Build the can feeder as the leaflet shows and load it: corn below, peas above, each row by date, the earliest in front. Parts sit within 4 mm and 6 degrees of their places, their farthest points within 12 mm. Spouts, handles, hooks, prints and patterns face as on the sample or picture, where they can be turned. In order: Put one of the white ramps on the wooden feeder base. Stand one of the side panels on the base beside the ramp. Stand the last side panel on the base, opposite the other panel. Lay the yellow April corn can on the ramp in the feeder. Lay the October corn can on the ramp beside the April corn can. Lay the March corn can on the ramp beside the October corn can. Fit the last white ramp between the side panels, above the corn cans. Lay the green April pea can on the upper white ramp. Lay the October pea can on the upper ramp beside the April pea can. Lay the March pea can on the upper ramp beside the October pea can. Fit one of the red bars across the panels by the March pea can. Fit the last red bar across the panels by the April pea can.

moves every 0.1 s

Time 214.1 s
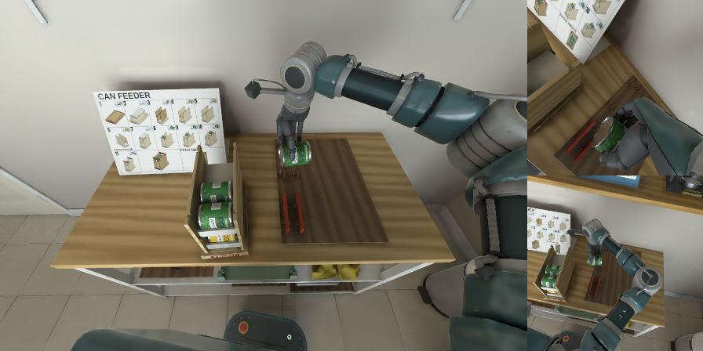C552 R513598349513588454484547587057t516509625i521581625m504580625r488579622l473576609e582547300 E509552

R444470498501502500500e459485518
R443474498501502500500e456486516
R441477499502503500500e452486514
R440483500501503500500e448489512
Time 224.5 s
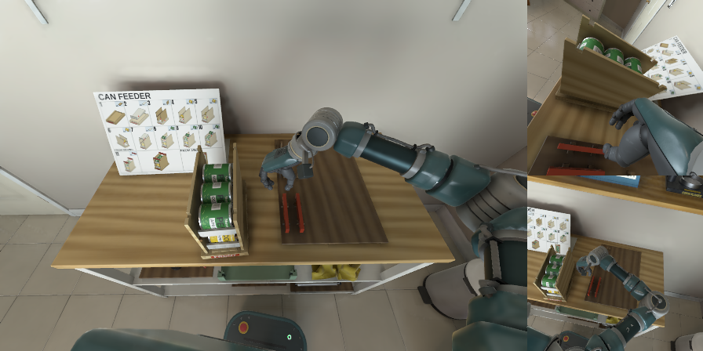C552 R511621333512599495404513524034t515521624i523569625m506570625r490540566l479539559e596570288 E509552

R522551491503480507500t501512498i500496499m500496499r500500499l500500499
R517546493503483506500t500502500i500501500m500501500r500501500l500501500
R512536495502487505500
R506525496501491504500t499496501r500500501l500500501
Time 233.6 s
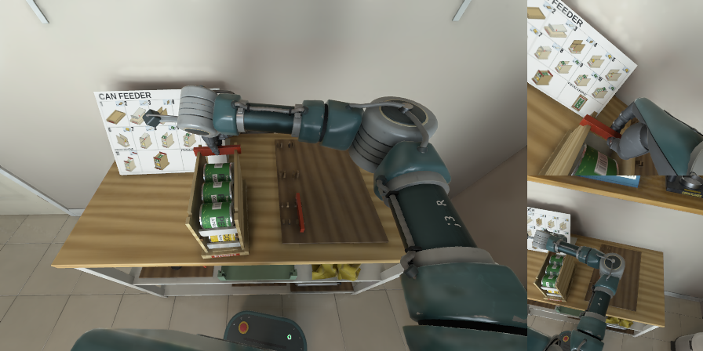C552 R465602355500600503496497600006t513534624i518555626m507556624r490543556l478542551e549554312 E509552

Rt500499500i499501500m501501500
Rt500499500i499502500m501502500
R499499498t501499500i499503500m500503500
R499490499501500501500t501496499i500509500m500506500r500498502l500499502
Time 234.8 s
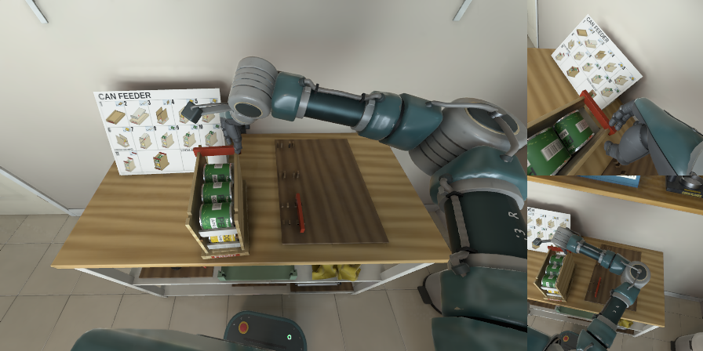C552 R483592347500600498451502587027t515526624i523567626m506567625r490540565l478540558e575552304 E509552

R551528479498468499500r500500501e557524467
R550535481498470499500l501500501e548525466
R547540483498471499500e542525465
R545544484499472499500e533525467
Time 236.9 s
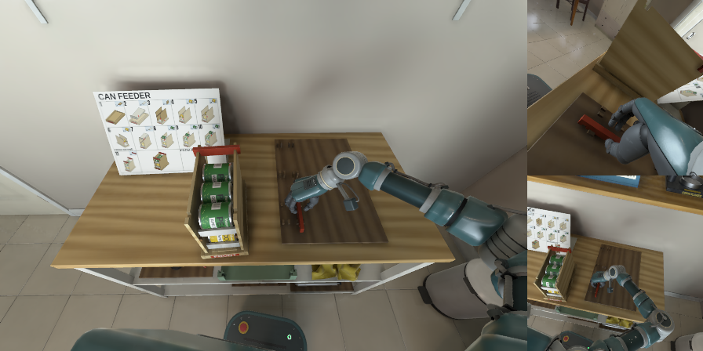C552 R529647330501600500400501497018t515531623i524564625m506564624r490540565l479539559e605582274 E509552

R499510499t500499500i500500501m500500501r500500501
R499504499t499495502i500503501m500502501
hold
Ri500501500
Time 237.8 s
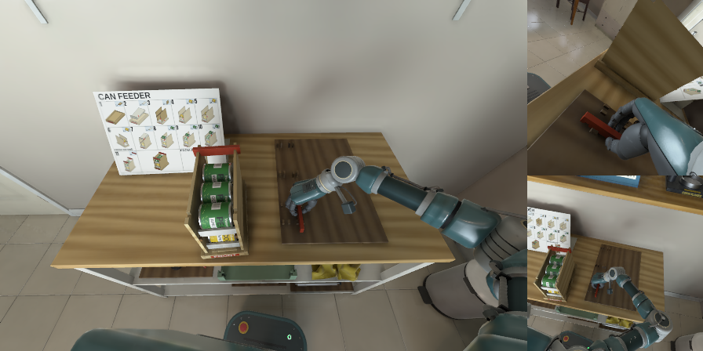C552 R529650330501600500400501497013t515533625i524561626m506561626r490540566l479539559e604583274 E509552

Rt500505500i500494500m500494500
Rt500505500i500494500m500494500
Rt500502499i500498499m500498499
Rt501509497i499496498m500496497r500500499l500500499
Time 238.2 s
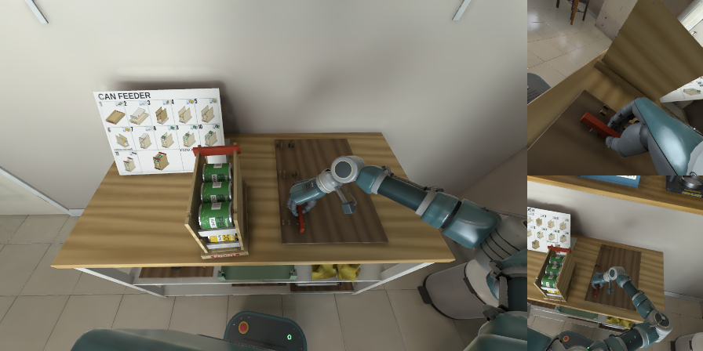C552 R529650330501600500400501497009t515534625i524557626m506557626r490540566l479539559e604583274 E509552

Rt502515494i499494497m499494496r500500497l500500498
Rt502519493i498492497m499492496l501500497
Rr500500497
R499497500t502517494i498491497m500491496r500500497l501500497
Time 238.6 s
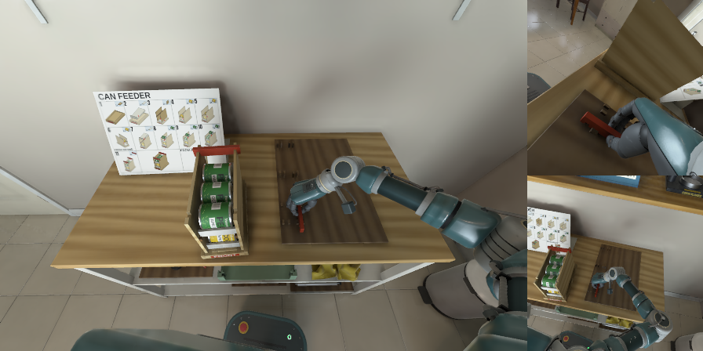C552 R529650330501600500400501497006t515536624i523557625m506557625r490540563l479539557e604583274 E509552

R499493500r500500497
R498484499500498500500r500500497l500500498e501492503
R496475498500496500500r500500497l500500498e501488505
R491464497501491500500e499485509
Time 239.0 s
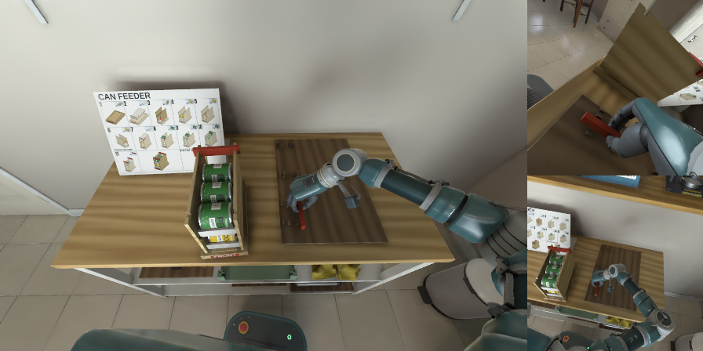C552 R528642330501600500400501493006t515536624i524557625m507557625r491540559l479539554e605580275 E509552

R486455495501485500500r500501498l500501498e496484513
R480448493501480500500e492481518
R475446491501477500500
R471446489502475501500r499501499l500501499
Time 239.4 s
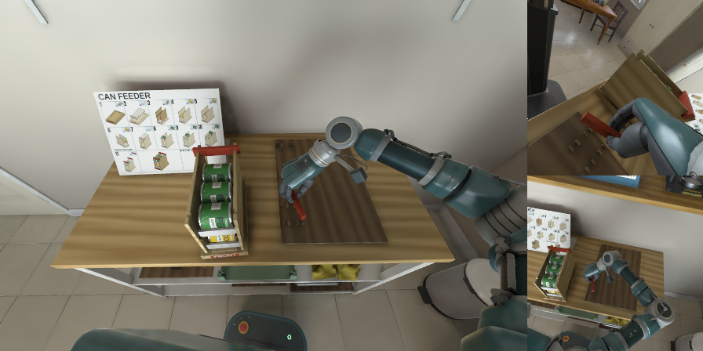C552 R519620327501600502407501463006t515536624i524557625m507557625r491541558l479540552e602572282 E509552

R468447488502475501500
R465449486502475501500
R463451485501474501500r500501499l500501499e468480530
R459455483501473501500e462477531
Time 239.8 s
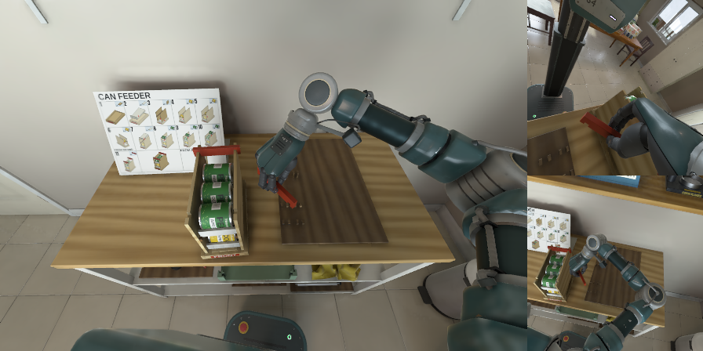C552 R505599321498600505428502431006t515536624i524557625m507557625r490542556l478541551e591564294 E509552

R455461481500472501500e454481531
R451470479500470500500e446483530
R450478478500469499500
R452488477499469498500
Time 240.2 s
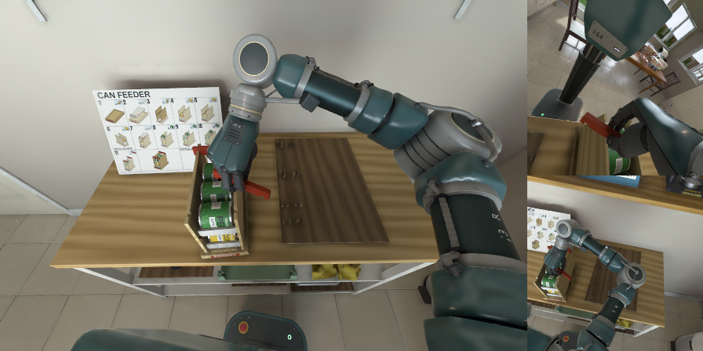C552 R485586313497600503465502406006t515536624i524557625m507557625r490542556l478542551e569555307 E509552

R456496478499471498500e442494515
R465505480499475498500
R474509484499479499500
R483512488499484499500
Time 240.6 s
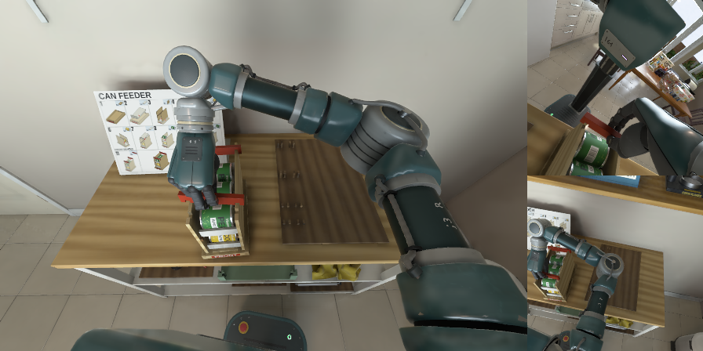C552 R472589305499600500500500400006t515536624i524557625m507557625r490542556l478542551e547555312 E509552

R489511491500488499500
R494508494500493499500
R498505497500496500500
hold
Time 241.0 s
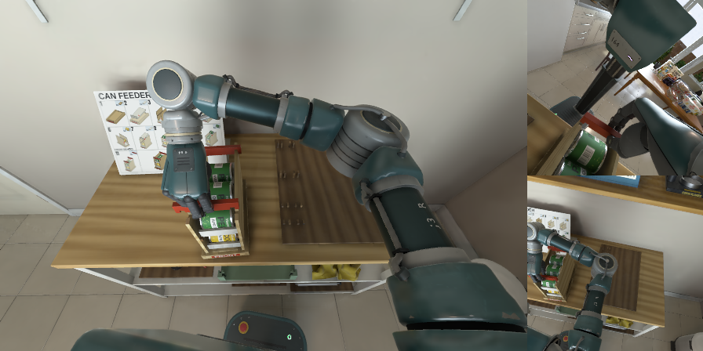C552 R470592303500600500510500401006t515536624i524557625m507557625r490542556l478542551e541557312 E509552

hold
hold
Re503453498
Re503453498
Re503453498
R500500499
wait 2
R501503498500500499500e501498500
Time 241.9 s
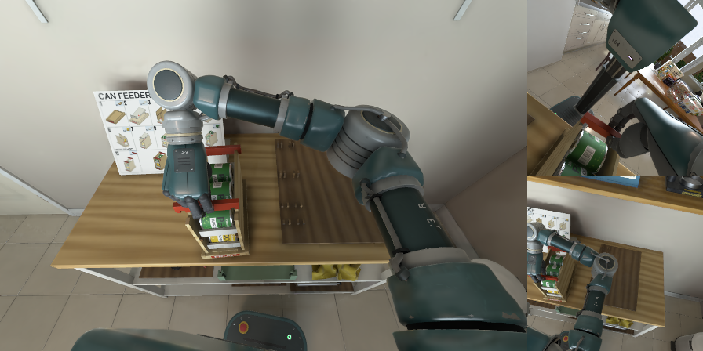C552 R470592303499600500510500401006t515536624i524557625m507557625r490542556l478542551e541558312 E509552

R502506498500500498500e502496500
R502508498500500497500e501495500
R502510499e500494501
R500511499500500499500e501495500
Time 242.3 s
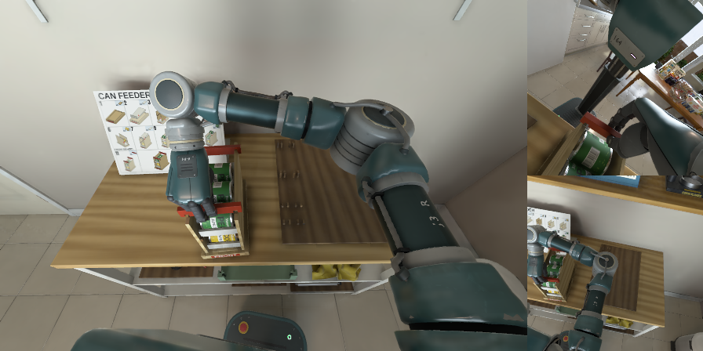C552 R471596303503600500510500401006t515536624i524557625m507557625r490542556l478542551e542555312 E509552

R500510499e501497500
R499507499e500497501
R500505499
hold
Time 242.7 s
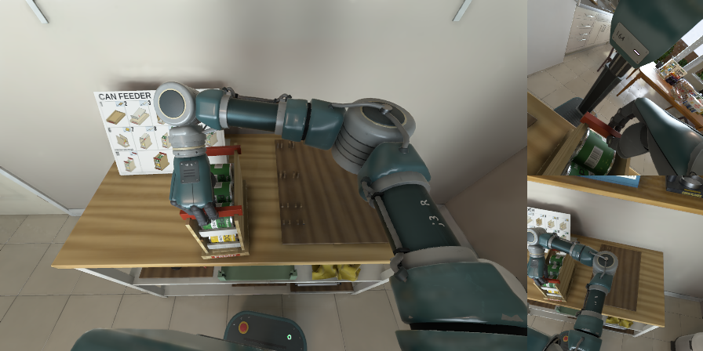C552 R471600303503600500510499401006t515536624i524557625m507557625r490542556l478542551e542555312 E509552

hold
hold
R500501499t503525489i498488495m498488494r500501500l500500501
R500503499500500499500t504532485i497484493m498484492
R500505499
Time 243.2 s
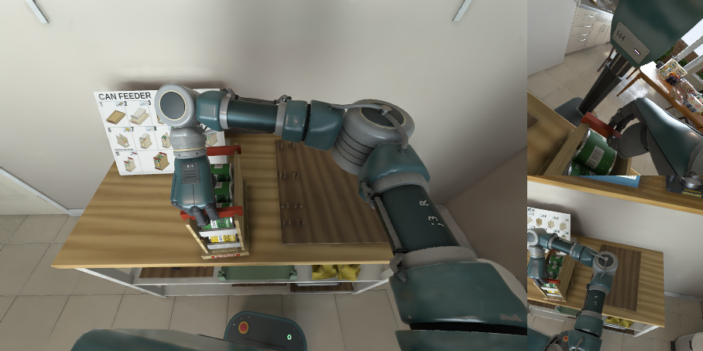C552 R471601303504600500510499401005t515537624i524557625m505557625r490543556l478542551e542555312 E509552

R499506499t505532485e499498501
R499506499l501500499
R499507499
R499509500
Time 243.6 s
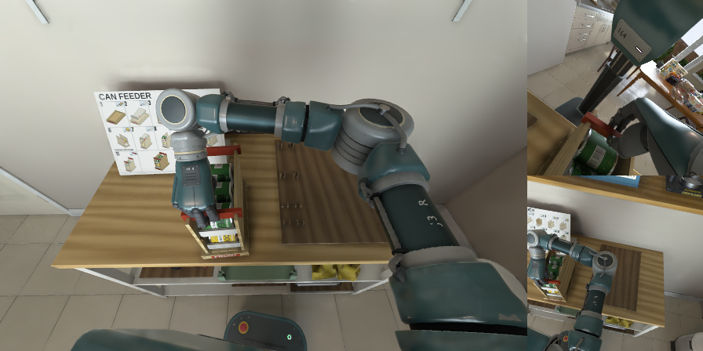C552 R471602303503600500510499401005t515537624i523557625m504556625r490543556l478542551e542555312 E509552

R499511500
R499511500
R499512500
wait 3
Rt502517494i499492497m501492497
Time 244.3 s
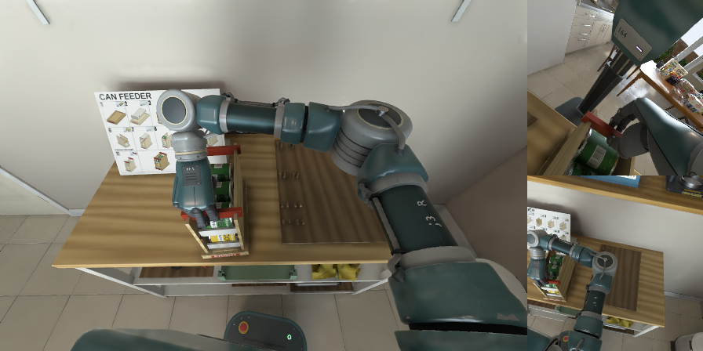C552 R471603304503600500510499401005t515537624i523556625m504556625r490543556l478542551e541556313 E509552

R499510500t499500500i500499500m500499500
Rt500499500i500501500m500501500
Rt500498500i499501500m499501500
Ri499501499m500501499
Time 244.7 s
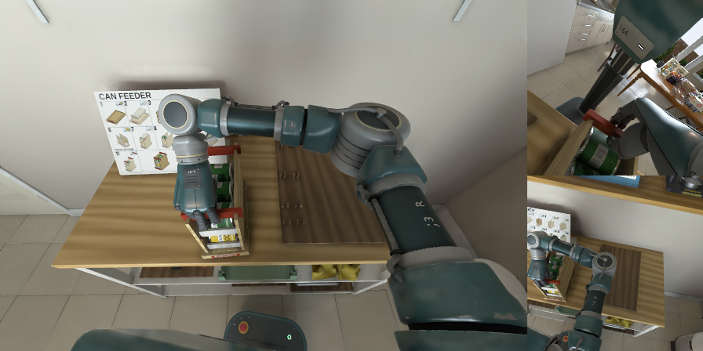C552 R471605304504600499510499401009t514535624i524559626m504559625r490543556l478542551e541556312 E509552

Rt500497499i500502499m500502499
Rt500492500i500508500m500509500r500499502l500499503
R500499499t500487500i500515500m501516500r500498506
R500491498t500484500i500517500m502517500r500499505l501498506
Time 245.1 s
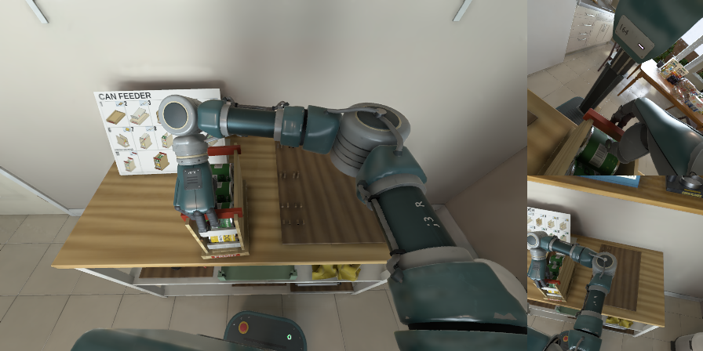C552 R471605304504600500510499401021t514529624i524565625m504565625r490542558l478541552e542556312 E509552

R501481497t501482500i500517500m502517500l500499503
R501473495t501482500i500516500m501516500r500500502
R501469493500501500500m500510500r500500502l500500502e504467498
R501463486500503500500t500494500i500505500m500505500e505461497
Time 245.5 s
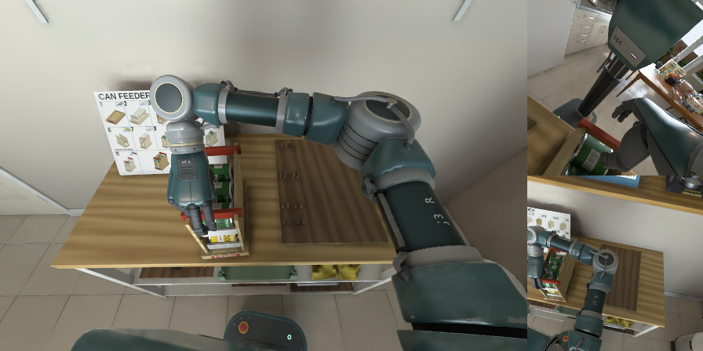C552 R471596302504600500510499401064t515508624i524587625m506587625r490541562l478540556e542549312 E509552

R501456477500504500500r500500502e508464495
R501453468500503500500l500500502e506462493
R501454461e505462491
R500460461500499500500r500499501e502463489
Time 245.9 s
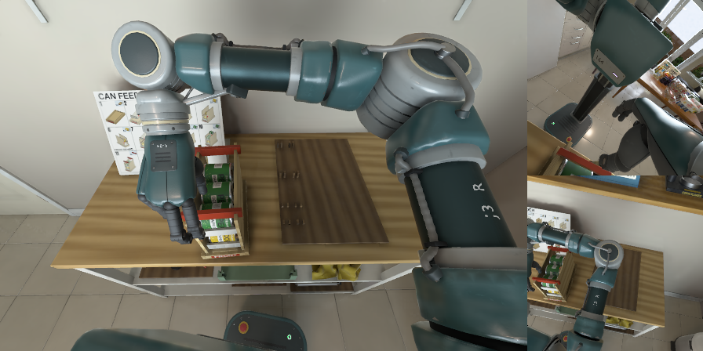C552 R472575290504600500505500400070t515504624i524589625m506589625r490541565l478540559e545532309 E509552

R499467465499497500500e499465488
R498476475499496500500r500499501e497475491
R498486484499497500500e496490496
R498494492
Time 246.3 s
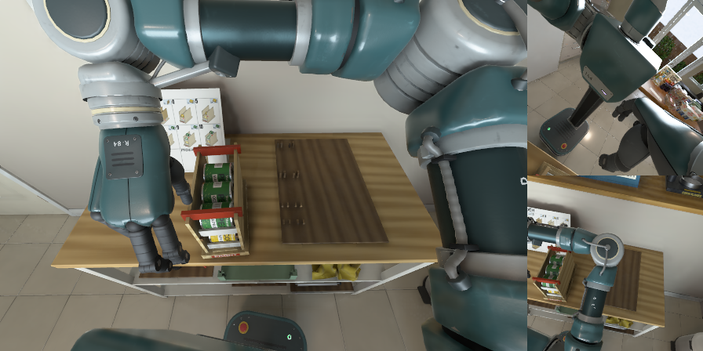C552 R472565280504600500510500400070t515504624i524589625m506589625r490540566l478540559e544521305 E509552

hold
hold
hold
hold
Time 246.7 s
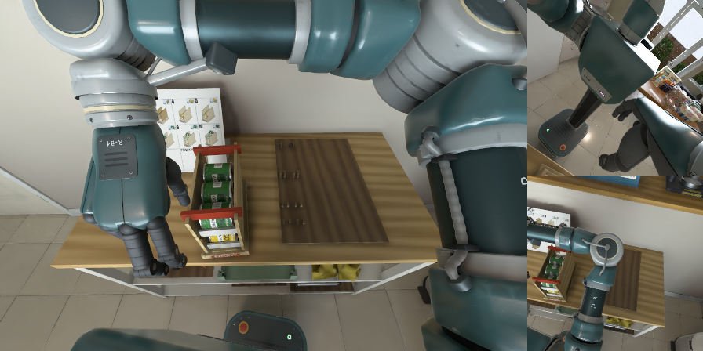C552 R471564278504600499510499401070t515504624i524589625m506589625r490540566l478540559e544520305 E509552

hold
hold
R499500499
hold
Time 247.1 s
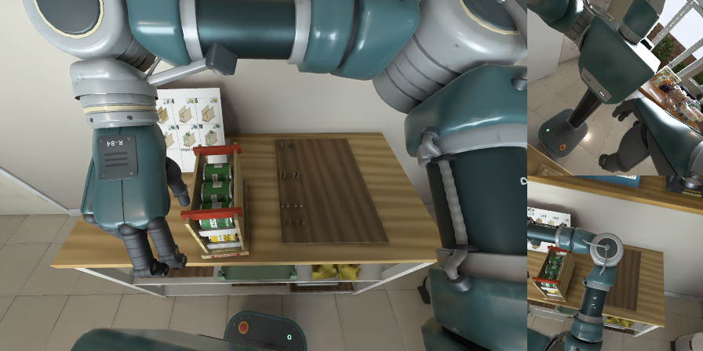C552 R471564278504600499510499401070t515504624i524589625m506589625r490540566l478540559e544520305 E509552

hold
R499500499
done
